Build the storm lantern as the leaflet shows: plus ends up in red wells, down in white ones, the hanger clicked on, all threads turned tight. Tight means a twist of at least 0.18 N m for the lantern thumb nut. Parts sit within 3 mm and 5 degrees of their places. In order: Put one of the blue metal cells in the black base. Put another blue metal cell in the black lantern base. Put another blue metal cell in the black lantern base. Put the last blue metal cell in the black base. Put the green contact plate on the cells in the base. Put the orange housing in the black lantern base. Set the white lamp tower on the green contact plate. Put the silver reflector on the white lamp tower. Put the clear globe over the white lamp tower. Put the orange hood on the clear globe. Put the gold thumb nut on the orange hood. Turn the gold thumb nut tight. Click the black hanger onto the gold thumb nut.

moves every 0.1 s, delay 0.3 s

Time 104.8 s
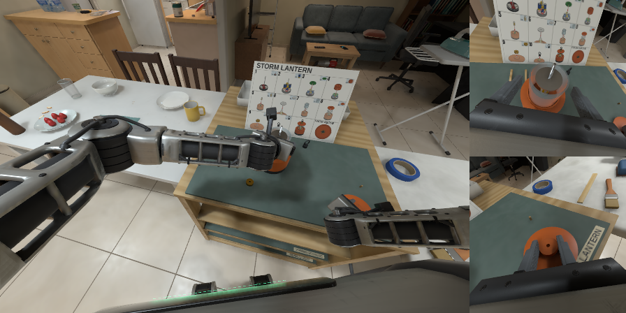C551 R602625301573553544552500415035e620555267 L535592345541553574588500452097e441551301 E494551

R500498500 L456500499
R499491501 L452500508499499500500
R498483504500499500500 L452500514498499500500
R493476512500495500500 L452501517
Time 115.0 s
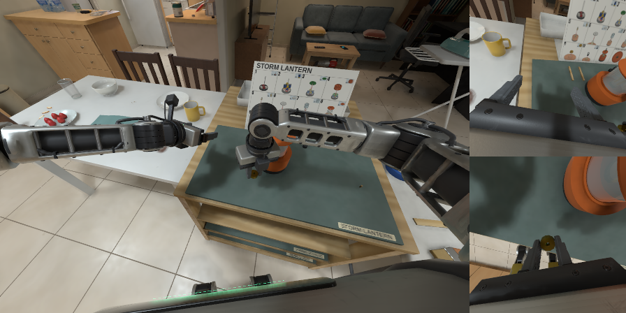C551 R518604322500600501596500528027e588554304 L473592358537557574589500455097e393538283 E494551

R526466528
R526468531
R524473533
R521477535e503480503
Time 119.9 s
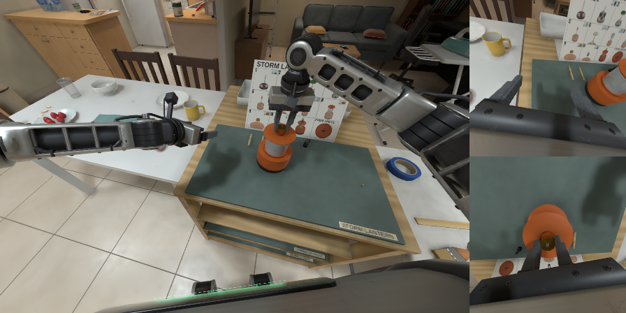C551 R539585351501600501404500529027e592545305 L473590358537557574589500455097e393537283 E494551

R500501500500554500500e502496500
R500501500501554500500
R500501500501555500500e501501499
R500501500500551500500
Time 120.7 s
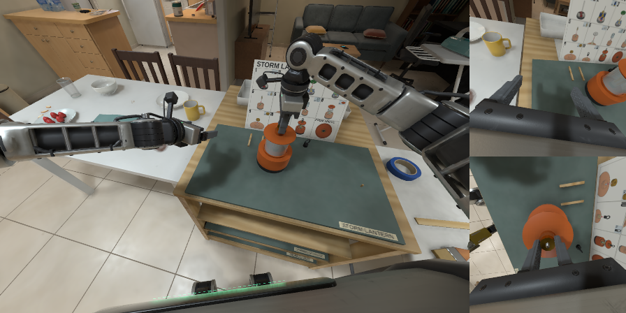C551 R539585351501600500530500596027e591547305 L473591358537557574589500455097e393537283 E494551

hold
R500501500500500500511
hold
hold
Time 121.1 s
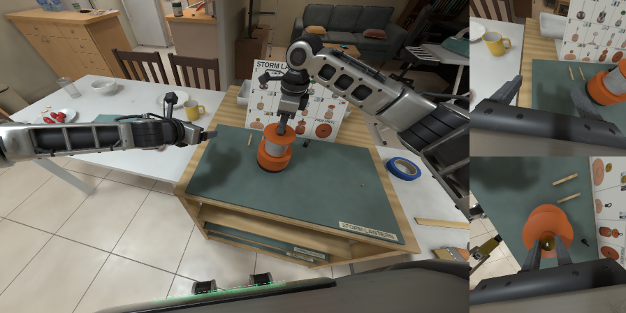C551 R539585351501600500534499594027e591547305 L473591358537557574589500455097e393537283 E494551

hold
R499500500500496500500
R500500500500477500500
R500499500500457500500
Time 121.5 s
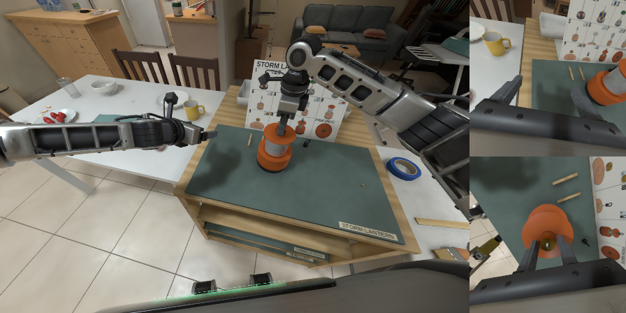C551 R539586351501600500534500594038e591547305 L473591358537557574589500455097e393537283 E494551

R500499500500449500500
R500500500500447500500e503493500
R500500500500447500500
R500500500500447500500
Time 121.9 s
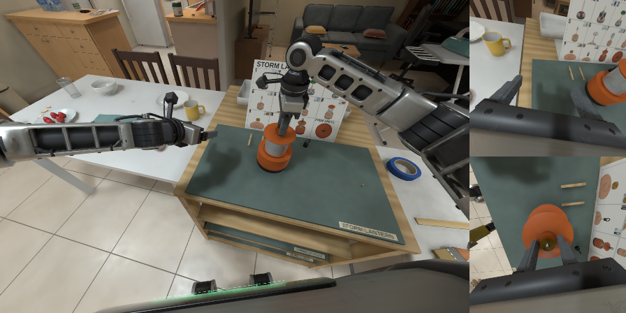C551 R539585351501600501492499600038e592546305 L473591358537557574589500455097e393537283 E494551

R500500500500447500500
R500500500500447500500
R500499500500447500500
R500499500500447500500e502492501
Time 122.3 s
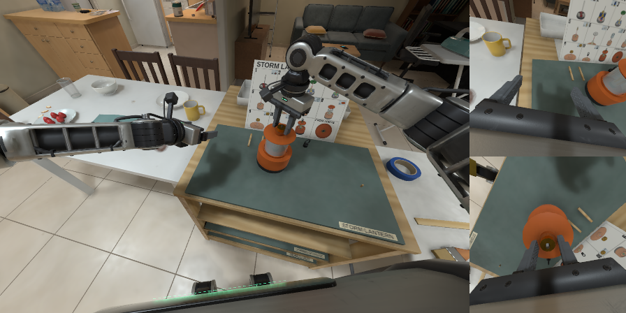C551 R539586351500600501423500564038e593544305 L473591358537557574589500455097e393537283 E494551

R500500500500447499500
R500500500500447499500
R500500500500447500500
R500500500500447500500
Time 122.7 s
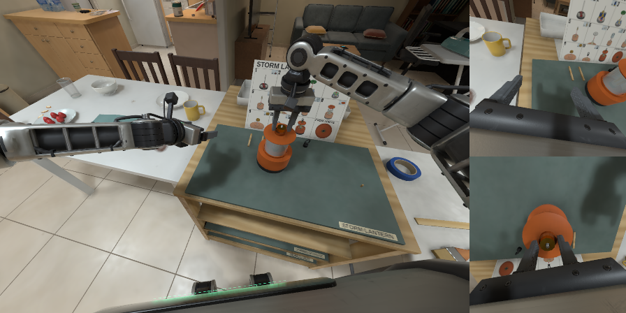C551 R539585351500600501401500489038e593541305 L473591358537557574589500455097e393537283 E494551

R500500500500446500500
R500500500500446499500
R501500500500447499500e500495501
R500499500500447500500
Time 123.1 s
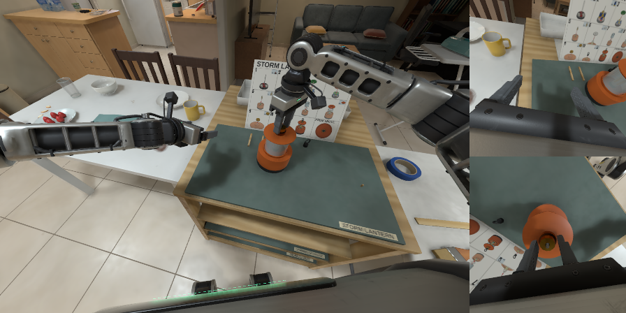C551 R538585351500600501439501421038e593541305 L473590358537557574589500455097e393537283 E494551

R500499501500447500500
R500500500500451499500
R500500500500469500500
R500500500500489500500
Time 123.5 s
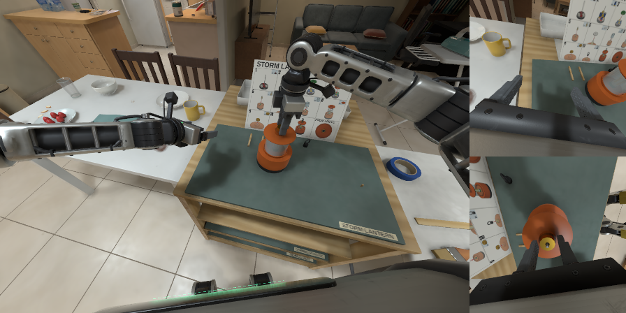C551 R539585351500600501514501401038e594539305 L473591358537557574589500455097e393537283 E494551

hold
R500500500500500500462
R500500500
hold
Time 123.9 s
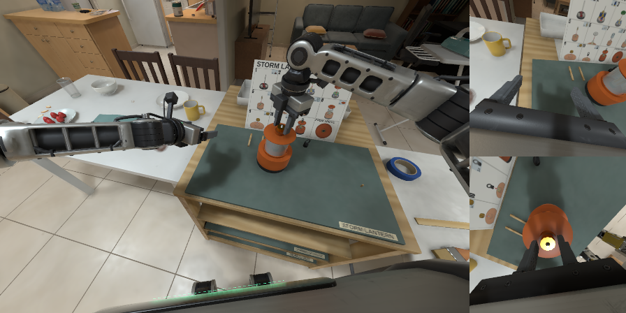C551 R539585351500600501550501413038e594539305 L473591358537557574589500455097e393537283 E494551

hold
R500500500500504500500
R500500500500523500500e501497500
R500500500500543500500
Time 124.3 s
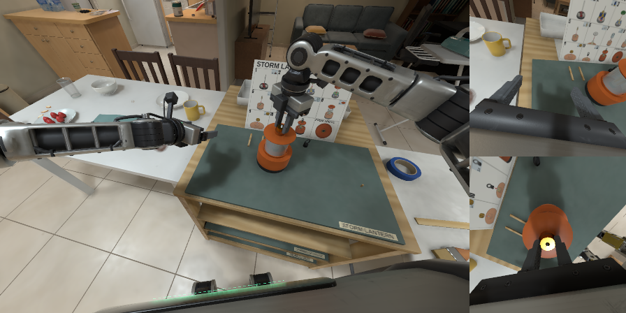C551 R539585351500600501550501413027e594539305 L473591358537557574589500455097e393537283 E494551

R500500500500552500500
R500500500500553500500
R500500500500553501500
R500500500500553501500
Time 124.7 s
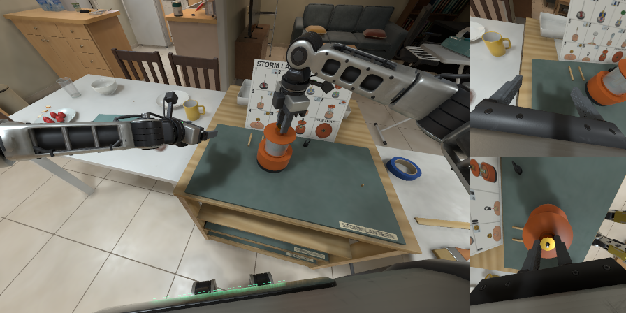C551 R539585351501600501499501400027e594539305 L473590358537557574589500455097e393537283 E494551

R500500500500554500500
R500500500500554500500e499502500
R500500500500554500500
R500501500500553500500
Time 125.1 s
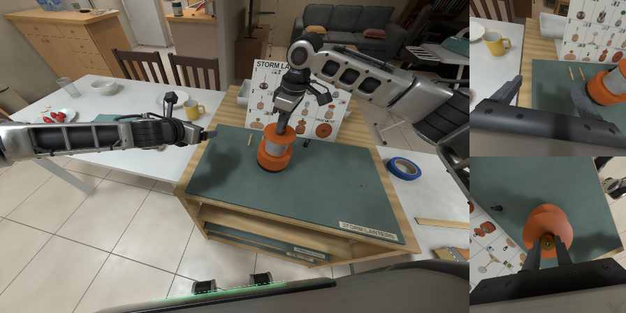C551 R539585351500600501427501431027e593541305 L473590358537557574589500455097e393537283 E494551

R500501500500553500500e499503500
R500501500500554500500
R500501500500554500500
R500501500500553500500
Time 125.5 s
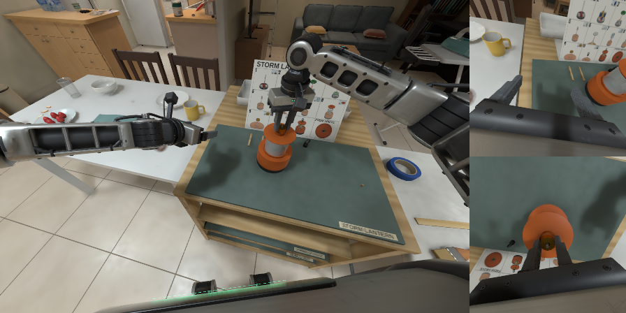C551 R539585351500600500400500505027e593542305 L473591358537557574589500455097e393537283 E494551

R500501500500553500500e501501499
R500501500501554500500
R500501500501554500500
R500501500500553501500
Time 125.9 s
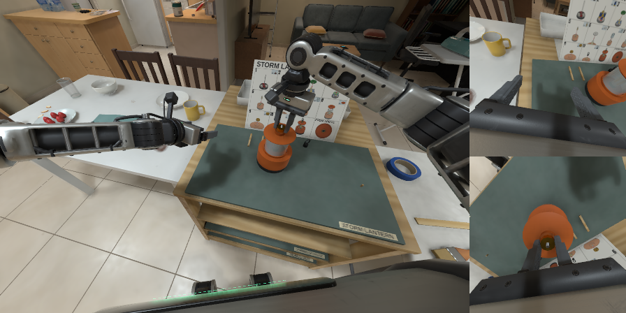C551 R539585351500600500434500575027e592544305 L473591358537557574589500455097e393537283 E494551

R500501500500553501500
R500501500500550500500
R500501500500532500500
hold
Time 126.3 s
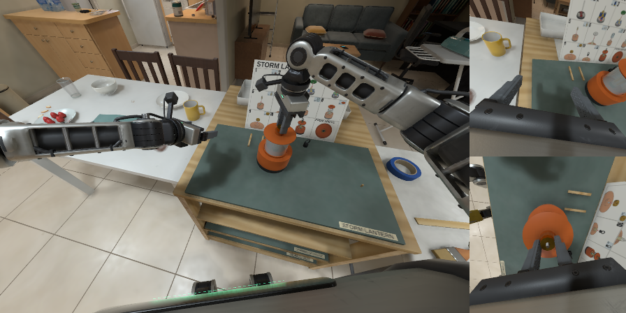C551 R539585351500600500509500600027e592546305 L473591358537557574589500455097e393537283 E494551

hold
hold
R500501500500500500511
hold
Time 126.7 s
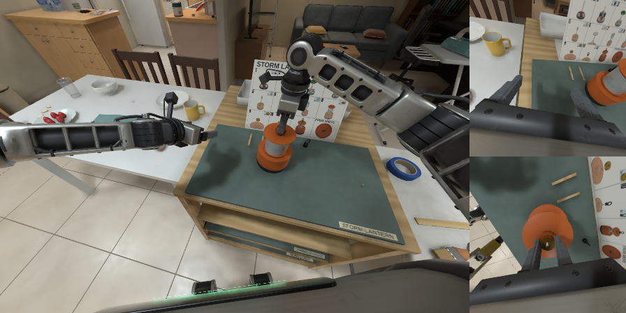C551 R539585351500600500536500593027e591547305 L473591358537557574589500455097e393537283 E494551

hold
hold
R500499500500487500500
R500499500500466500500e502494501
R500500500500451500500
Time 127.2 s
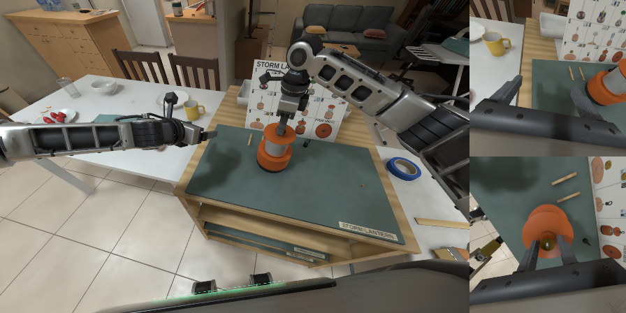C551 R539586351500600500536500593038e591547305 L473591358537557574589500455097e393537283 E494551

R500500500500446500500
R500500500500446500500
R500500500500446500500
R500500500500446500500e502494500
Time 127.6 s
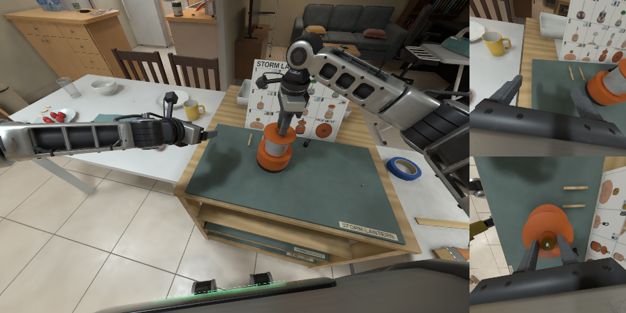C551 R539585351500600500483500599038e592545305 L473590358537557574589500455097e393537283 E494551

R500500500500446500500
R500500500500446500500
R500500500500445500500
R500500500500445500500e501494501
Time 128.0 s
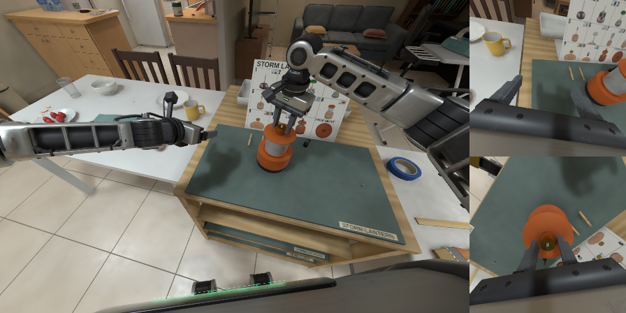C551 R539585351500600500417500556038e593543305 L473591358537557574589500455097e393537283 E494551

R500500500500446500500
R500499500500446500500
R500500500500446499500
R500500500500446499500
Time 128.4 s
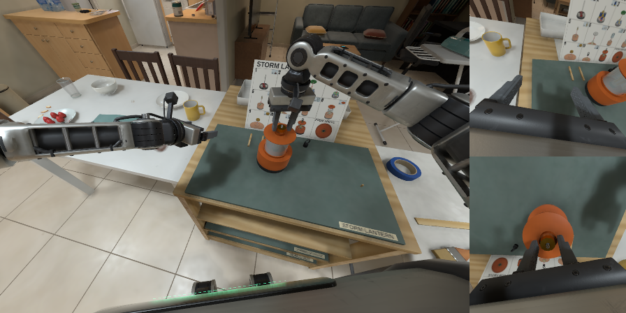C551 R539585351500600500403500477038e593542305 L473591358537557574589500455097e393537283 E494551

R500500500500446500500e502494500
R500500500500446500500
R500500500500446500500
R500500500500445500500
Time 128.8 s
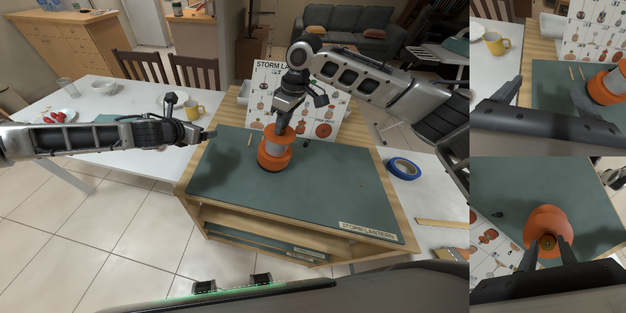C551 R539585351501600501450501414038e594540305 L473590358537557574589500455097e393537283 E494551

R500500500500445500500
R500500500500446500500
R500500500500446500500e501495500
R500499501500446500500
